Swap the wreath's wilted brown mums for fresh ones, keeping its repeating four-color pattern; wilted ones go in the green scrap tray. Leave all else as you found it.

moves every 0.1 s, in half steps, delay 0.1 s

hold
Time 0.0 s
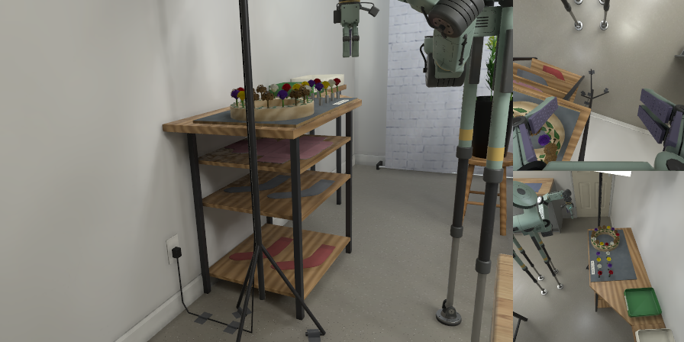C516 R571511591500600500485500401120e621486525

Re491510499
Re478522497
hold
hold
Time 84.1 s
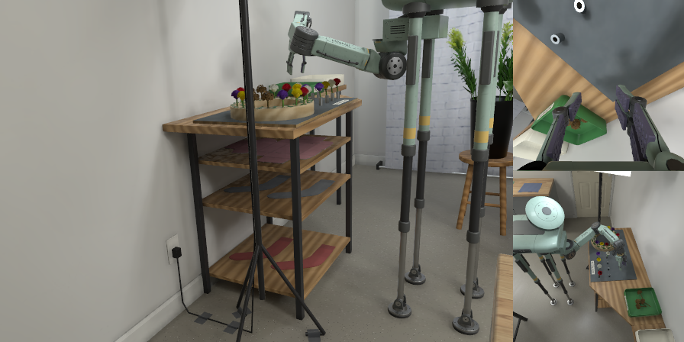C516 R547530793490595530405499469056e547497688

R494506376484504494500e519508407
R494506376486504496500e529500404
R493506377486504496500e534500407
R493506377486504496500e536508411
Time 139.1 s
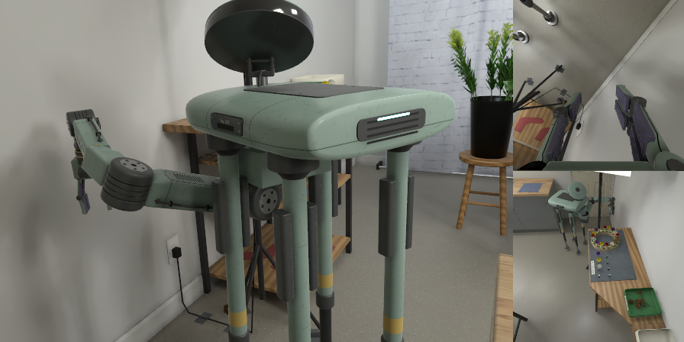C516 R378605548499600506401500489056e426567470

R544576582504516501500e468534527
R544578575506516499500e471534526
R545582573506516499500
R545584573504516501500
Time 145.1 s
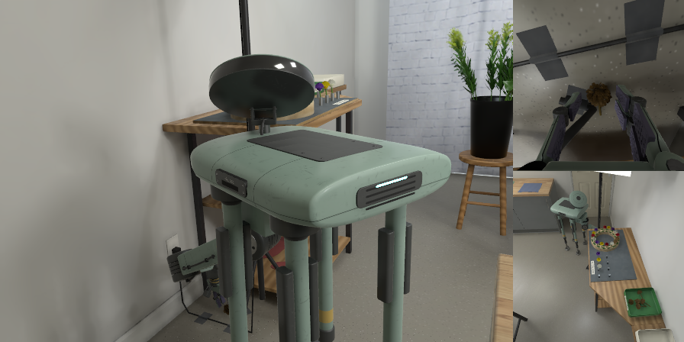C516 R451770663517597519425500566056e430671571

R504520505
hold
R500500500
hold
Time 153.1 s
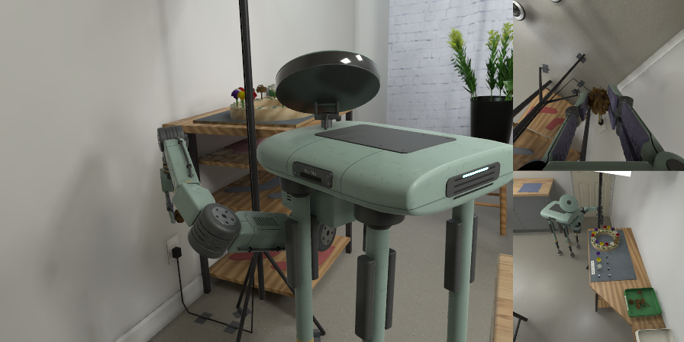C516 R437618556496598517403500477030e471596470

B481454502
B480452502
B480451501
B481453501
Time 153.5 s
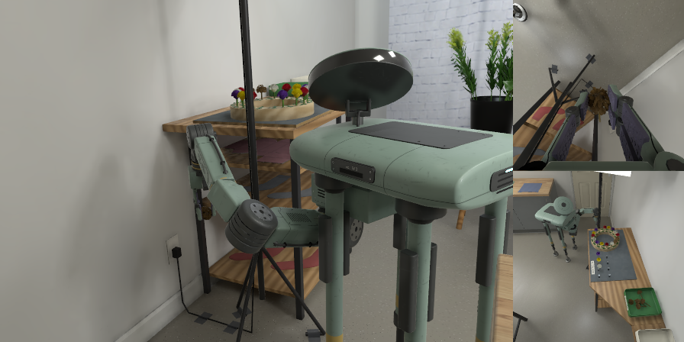C516 R457618559496598517403500477030e492596474

B481453501
B481454501
B481455502
B482457502
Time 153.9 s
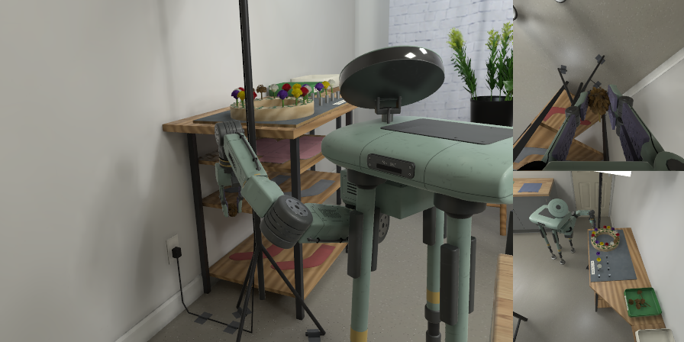C516 R477618562496598517403500476030e512596477

B483459501
B485462501
B485464501
B487467501
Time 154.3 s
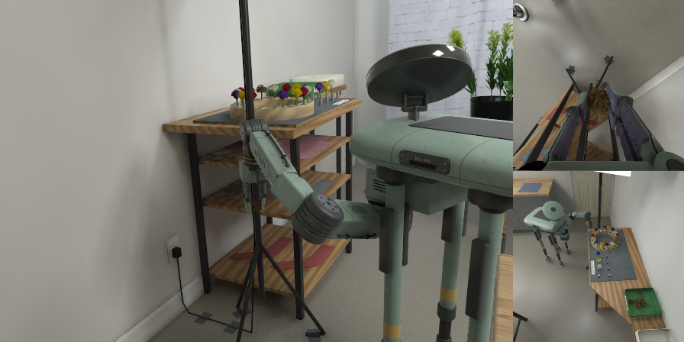C516 R494618565496598517403500476030e530596481

B488471501
B489474501
B490477501
B492480500
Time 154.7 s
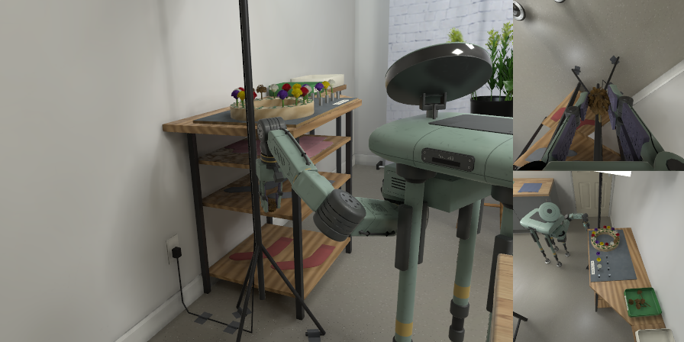C516 R506618568496598517403500476030e543596483

B494484500
B495489500
B497493501
hold
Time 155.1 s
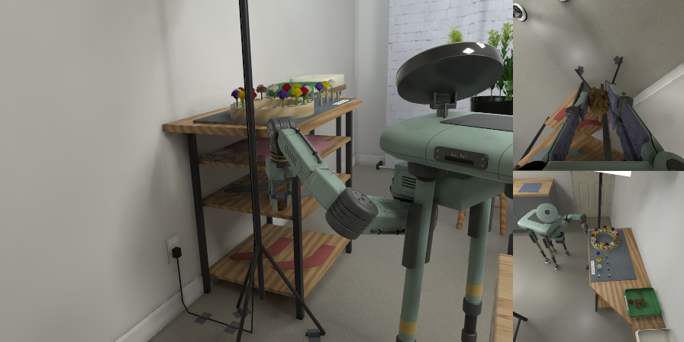C516 R513618569496598517403500476030e550596485

hold
hold
R500498500
R500494500
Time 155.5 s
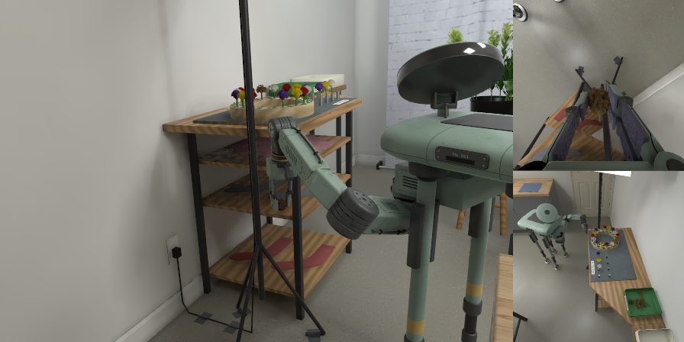C516 R513618569496598517403500475030e551596485

R500488500e500488500
R500480500e501478498
R500474500e501472498
R500468500e500468500
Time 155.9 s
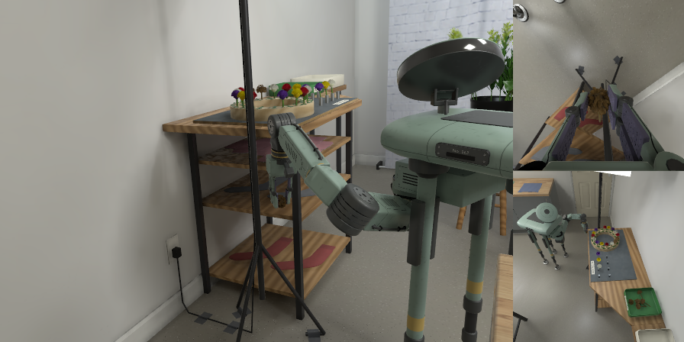C516 R513615569496598517403500475030e551594485

R500462500e500462500
R500452500e499456502
R500448500e499454502
R500448500e499452502
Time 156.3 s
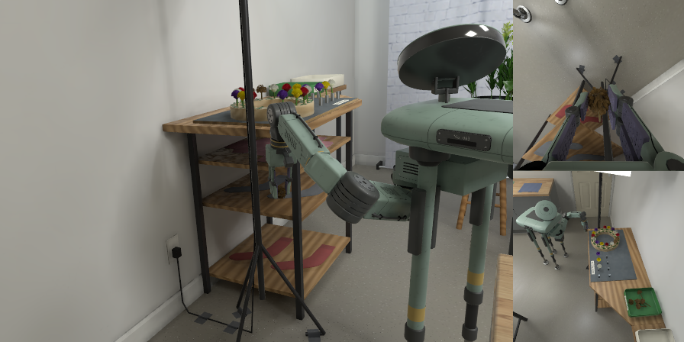C516 R513606569496598517403500475030e551586485

R500452500e500452500
R500456500e500454500
R500456500e500456500
R500458500e500458500
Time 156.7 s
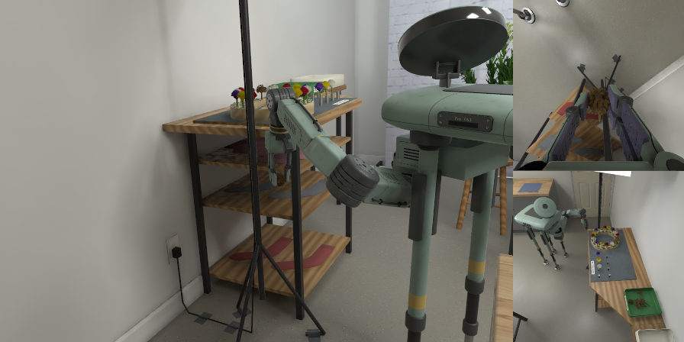C516 R513596569496598517403500475030e551576485

R500454500e500456500
R500454500e500454500
R500454500e500454500
R500456500e501454498
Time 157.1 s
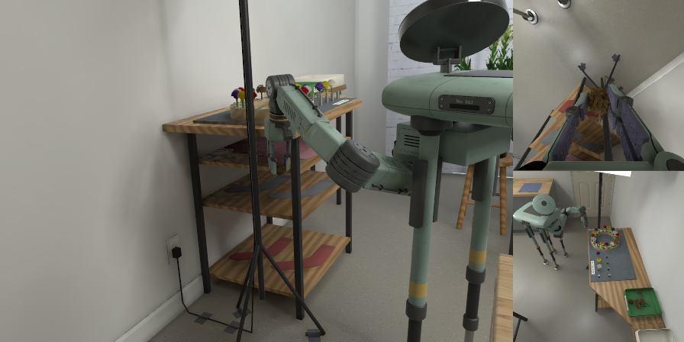C516 R513587569496598517403500475030e551567485

R500456500e500454500
R500454500e500456500
R500454500e500456500
R500456500e500456500
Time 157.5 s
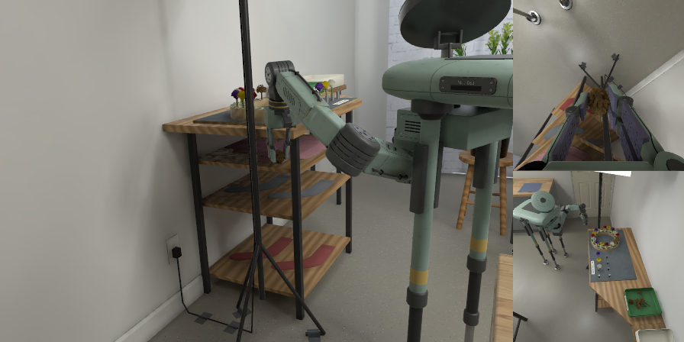C516 R513578569496598517403500475030e551558485

R500460500e501458498
R500458500e500458500
R500458500e500458500
R500456500e500456500
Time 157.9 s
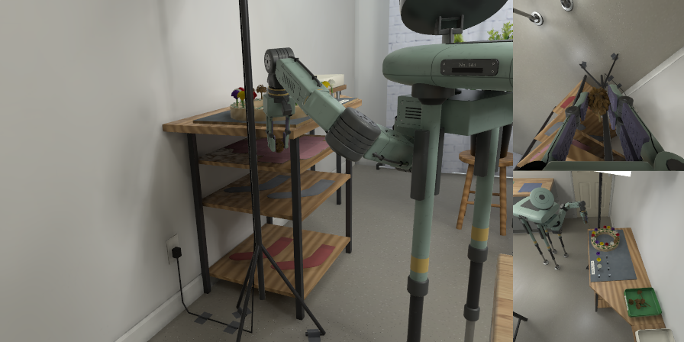C516 R513569569496598517403500475030e551549485

R500458500e500456500
R500460500e500458500
R500456500e500458500
R500456500e500458500
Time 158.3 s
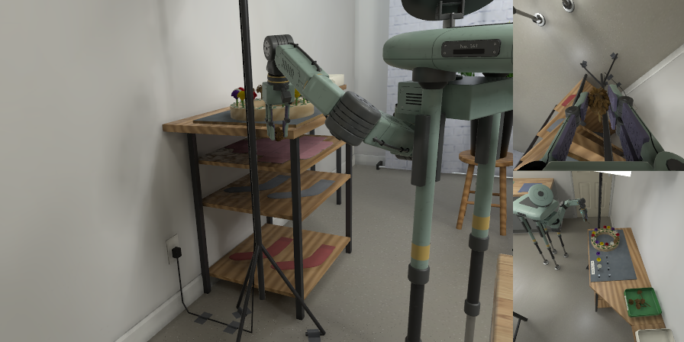C516 R513560569496598517403500475030e551540485

R500458500e500458500
R500460500e500458500
R500460500e500458500
R500458500e500458500
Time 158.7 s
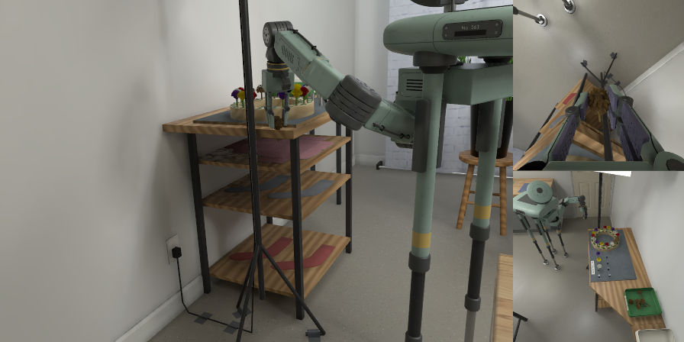C516 R513552569496598517403500475030e551532485

R500456500e500458500
R500458500e500460500
R500458500e500458500
R500460500e500460500
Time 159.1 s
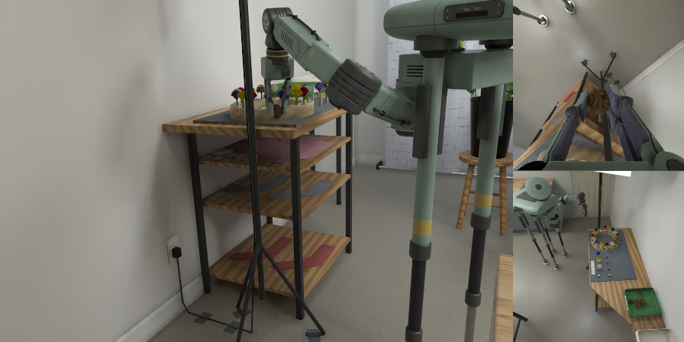C516 R513543569496598517403500475030e551523485

R500460500e500460500
R500460500e500460500
R500460500e500458500
R500458500e500458500
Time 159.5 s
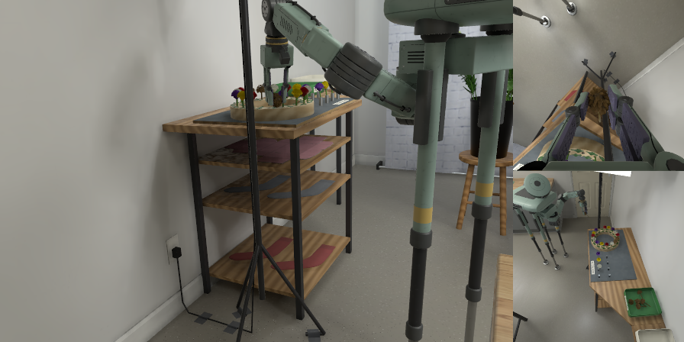C516 R513535569496598517403500475030e551515485

R500460500e500460500
R500458500e500460500
R500460500e500460500
R500464500e501462498
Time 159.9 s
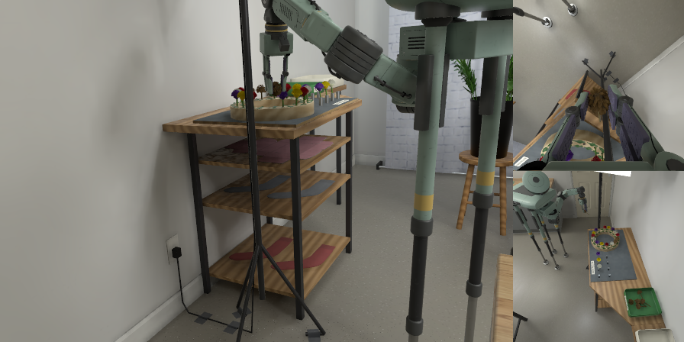C516 R513526569496598517403500475030e551507485

R500472500e499466497
R500478500e501472496
R500484500e501480498
hold
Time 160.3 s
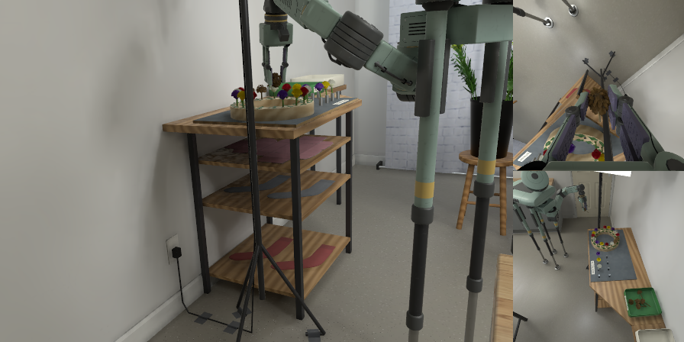C516 R513521569496598517403500475030e551499485

hold
hold
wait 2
B501498501
B503495502
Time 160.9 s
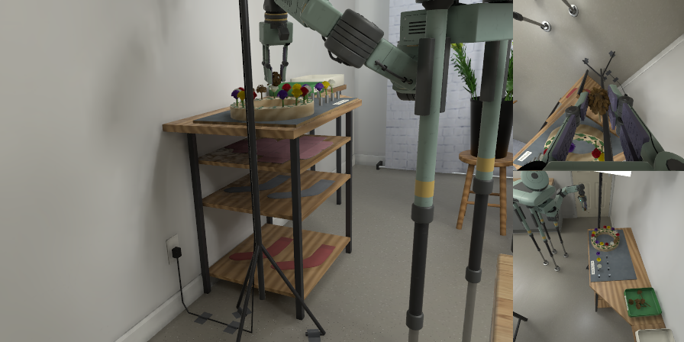C516 R513520569496598517403500475030e551498485

B505491503
B507488504
B508485506
B510483507
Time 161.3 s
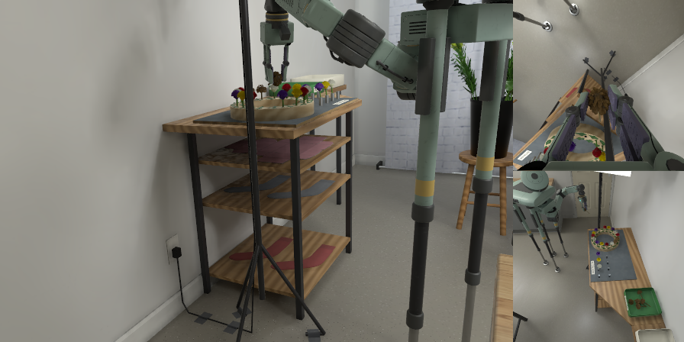C516 R514520571496598517403500475030e553498487

B512480508
B514477510
B516474511
B517471512
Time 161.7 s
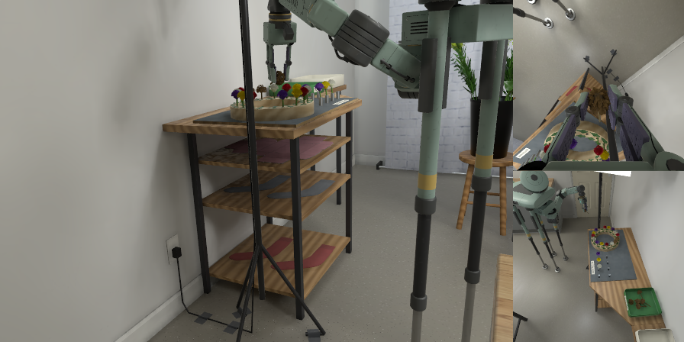C516 R516520576495598517404500472030e557498493

B519469512
B520467513
B522464515
B523462516
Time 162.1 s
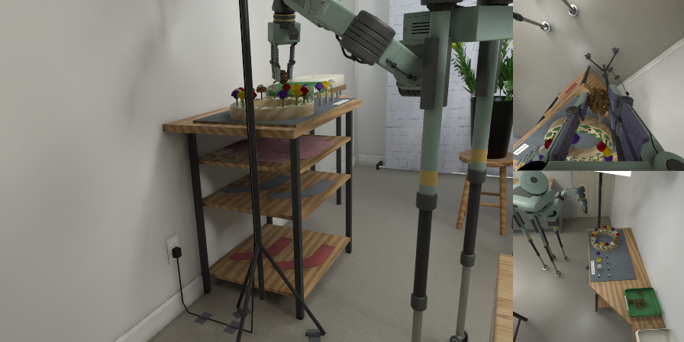C516 R519520585495598517405500469030e563498504

B524461516
B525459517
B526457518
B527455518
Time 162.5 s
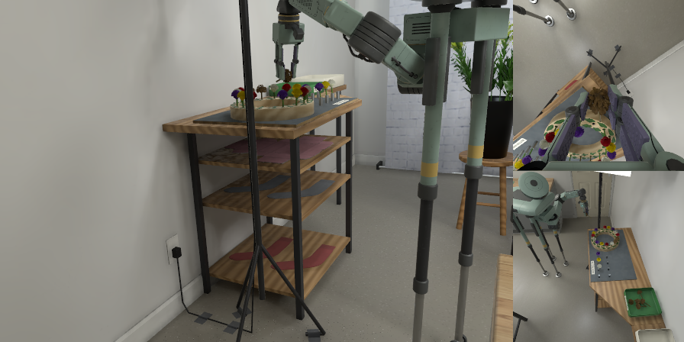C516 R523520596494598516406500465030e570498517

B528454518
B528454519
B529453520
B529452520
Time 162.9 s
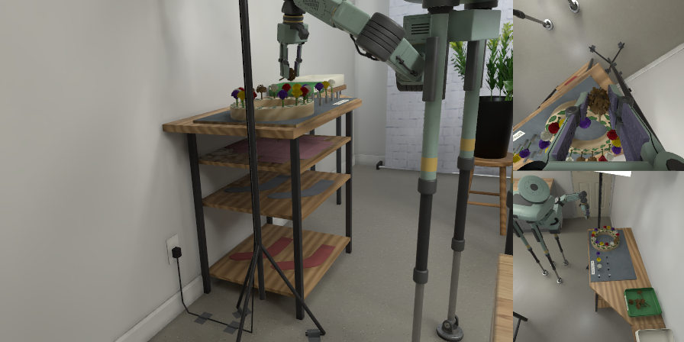C516 R527520610493598516408500460030e578498533

B530451519
B529452519
B530452520
B529453520
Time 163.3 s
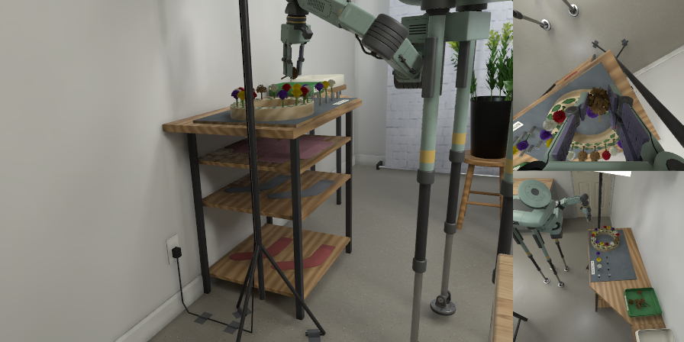C516 R530520624492598515411500455030e586498551

B528453519
B528453519
B528455518
B528456518
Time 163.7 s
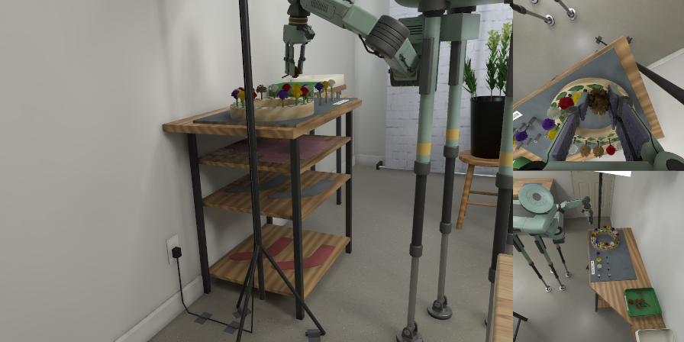C516 R533520639491598515413500450030e592498568

B526457518
B525458517
B524459517
B523462515
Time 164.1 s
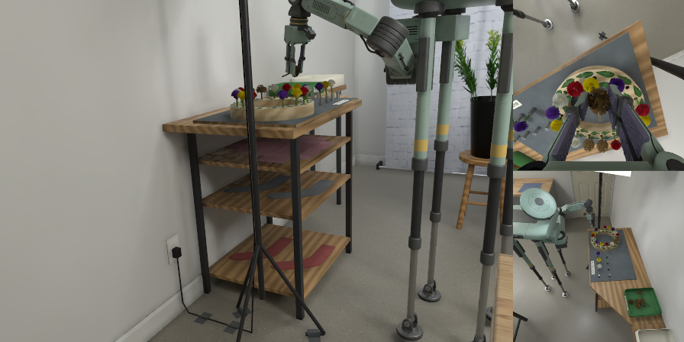C516 R534520652490598515416500446030e597498585

B522464515
B521466514
B519469513
B517471512
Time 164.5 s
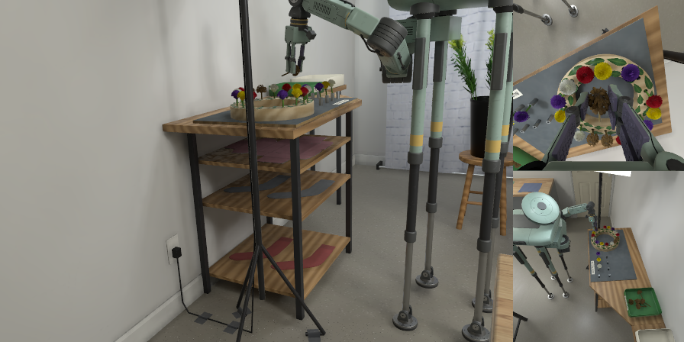C516 R535520663490598514418500442030e601498599

B516473511
B514476510
B513479508
R500500500 B511482507
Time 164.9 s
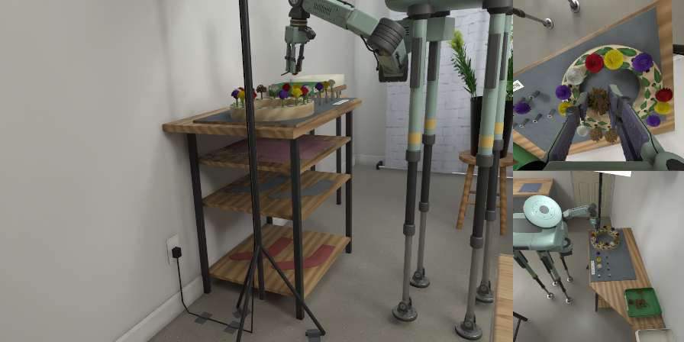C516 R535520672489598514420500440030e603498609

B509485506
B507488505
B505491504
B503494502
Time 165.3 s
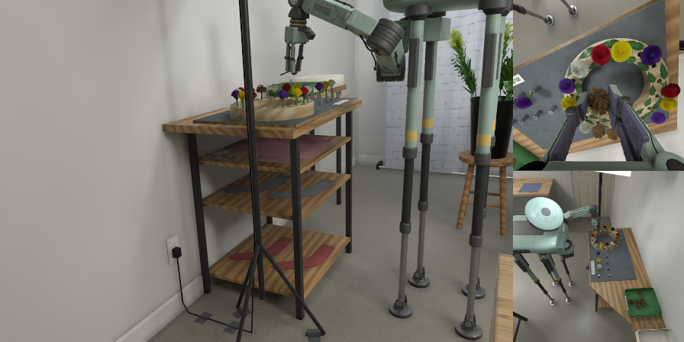C516 R535520677489598513421500438030e604498615

hold
hold
hold
hold
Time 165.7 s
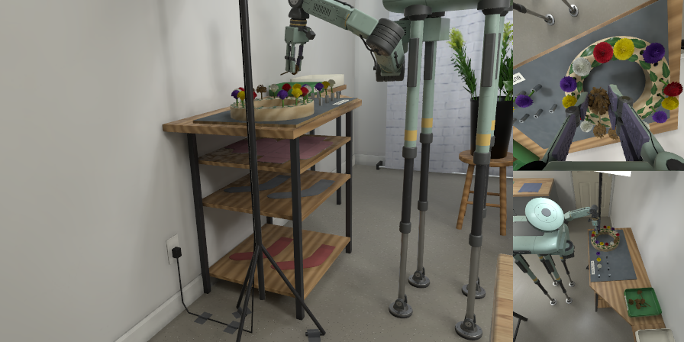C516 R535520678489598513422500438030e605498617

hold
R504500522502498501500
R507500548
R510500582503496502500e476478518
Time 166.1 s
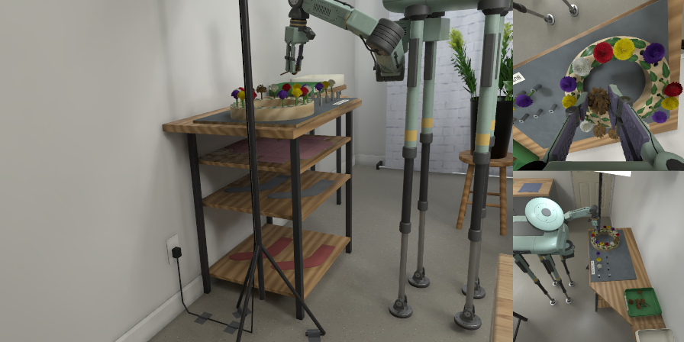C516 R536520679489598514422500437030e604498617

R514502601505494503500e470472523
R515502611506494506500e465472527
R515500614507494504500
R515500614507494504500e437492537
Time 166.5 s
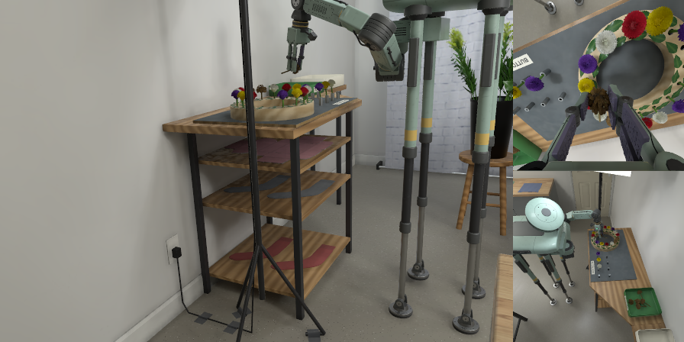C516 R538521698486598516424499435030e598493621

R517500618507494504500e427496545
R516502617507494504500e419504552
R517502615507494504500e424496560
R516502612507494504500e421502567
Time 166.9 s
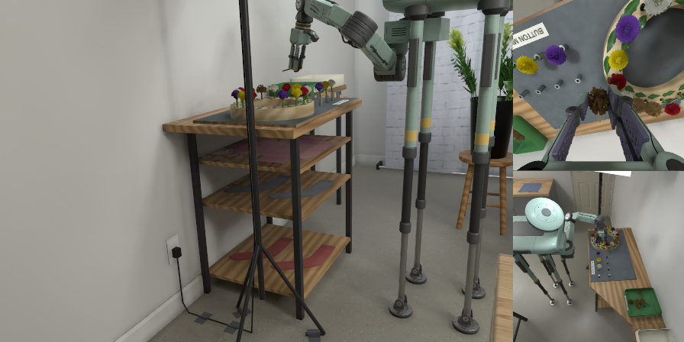C516 R542521722482597518427500431030e584491631

R515500614506494506500e416506579
R515502614506494506500e420506586
R515502614506494506500e429502592
R515500614506494506500e437498597
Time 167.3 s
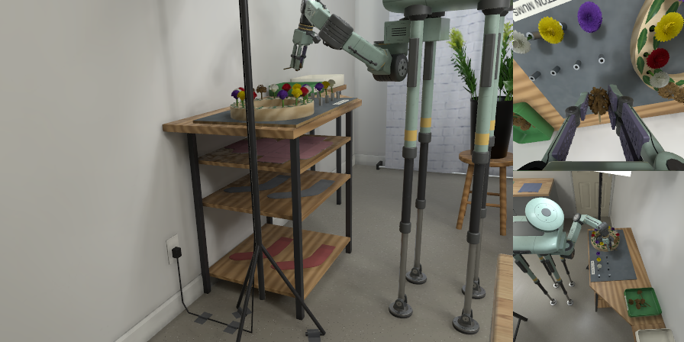C516 R545521745478595521430500428030e568491647

R516500617506494506500e440502607
R515502614506494506500e451502609
R515502611507494504500e465496606
R515500614507494504500e468504613
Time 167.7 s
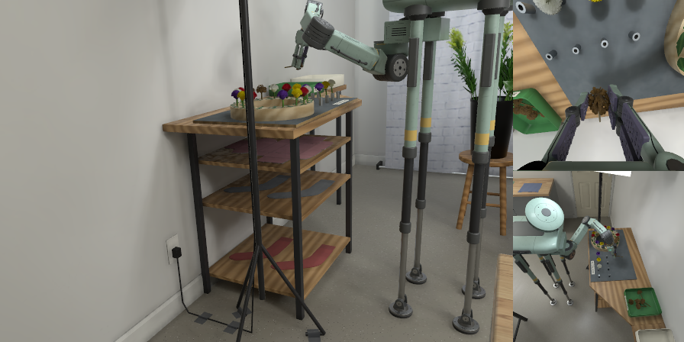C516 R549521768473594523434499425030e556491668

R514500613506494506500e476502611
R514502615506494506500e485498615
R514502615506494506500e490508619
R515500614506494506500e498510614
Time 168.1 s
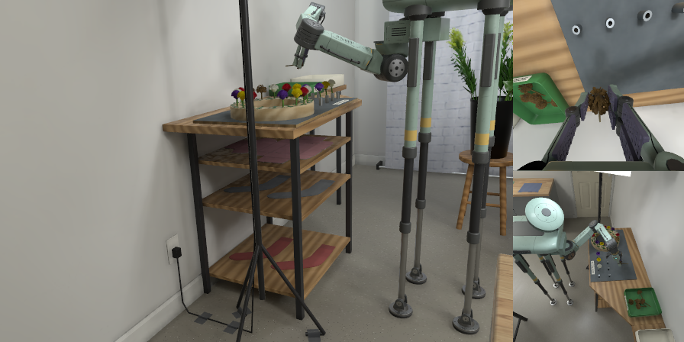C516 R552522792470592524437500422030e551490692

R514502615506494506500
R515500614504494508500
R514500613506494509500
R512502612507494507500e535492598
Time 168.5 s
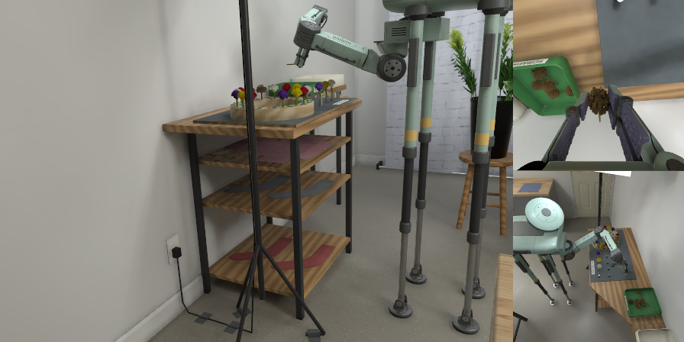C516 R556522815465590525441500419030e553491716

R512504612506494506500e536510601
R514510613506494506500e539528608
R512524604504494508500
R510542596504494508500
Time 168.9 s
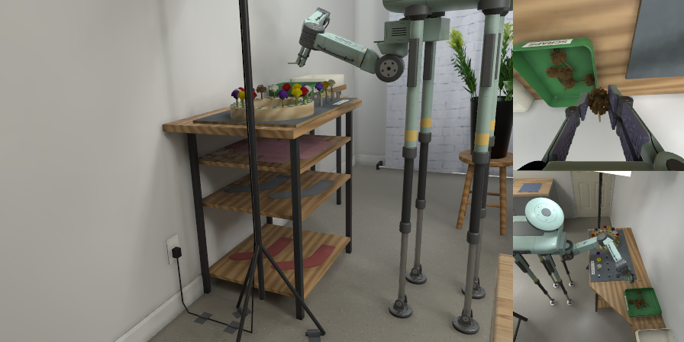C516 R559523838460588526445500417030e561493738

R508556582504496505500
R504576565
R502590547502500501500e509542533
R498596528e497542515
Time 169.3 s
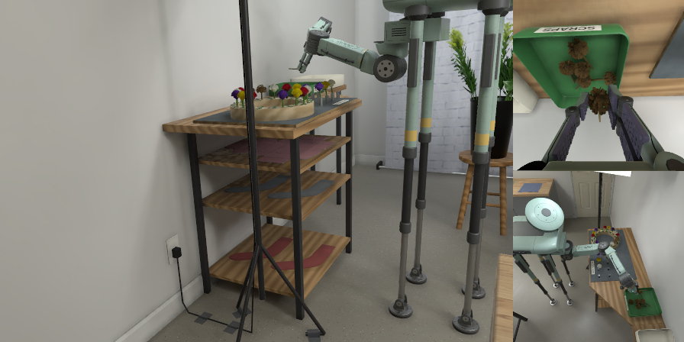C516 R562533856457586527447500415030e568500753

R498592513e489542505
R498578503e487538498
R497558501e491524499
R498532499e496512499
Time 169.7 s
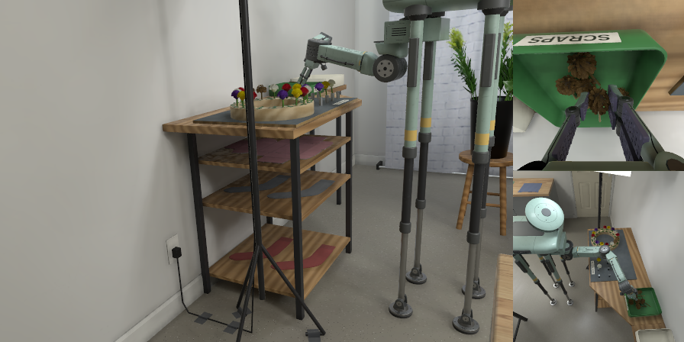C516 R562551860456586527447500415030e567508756

Re497506498
hold
hold
R500500500500500500526
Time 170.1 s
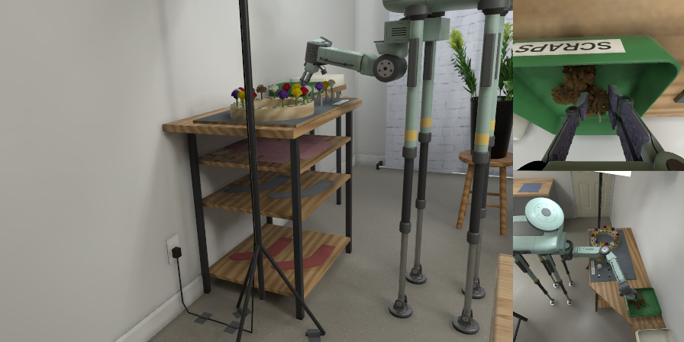C516 R562555860456586527447500415030e567510755

hold
hold
hold
hold
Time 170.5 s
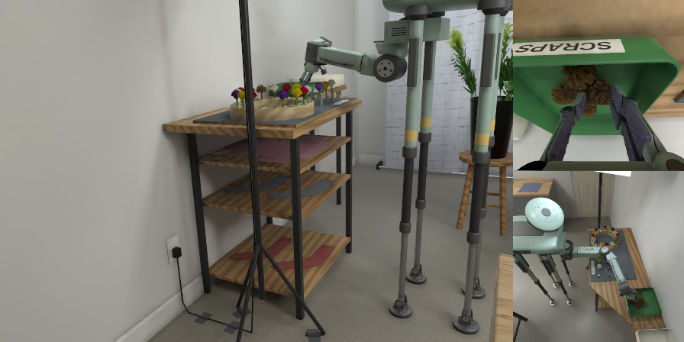C516 R562555860456586527447500415045e567510755

hold
R500496500
R504476498
R509450494
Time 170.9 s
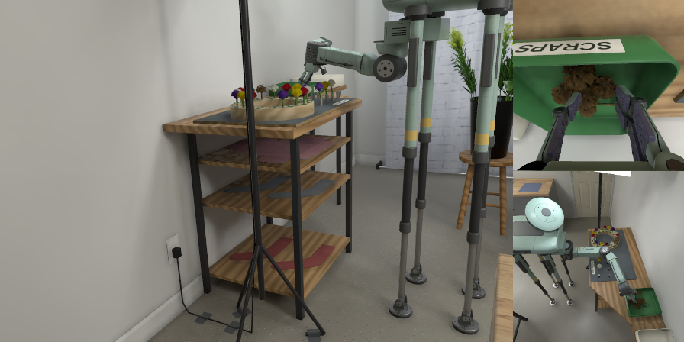C516 R562555860456586527447500415056e567510755

R516420487498498496500
R522400478496498492500e515448496
R526398457494498491500e507444483
R527412434492496490500e493450467
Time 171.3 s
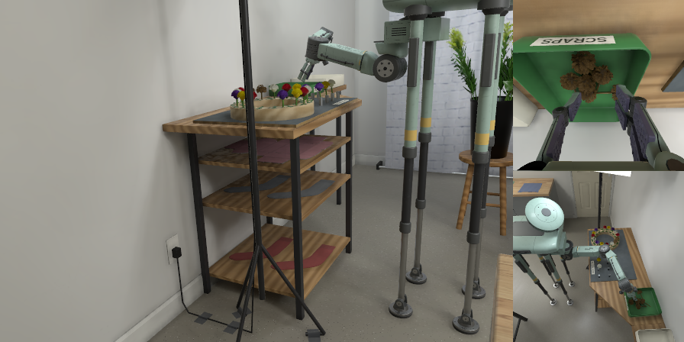C516 R565541857458587526448500415056e568503755

R526446407492496487500e470468444
R524478393492496487500
R521498382493496488500
R521504382492496487500
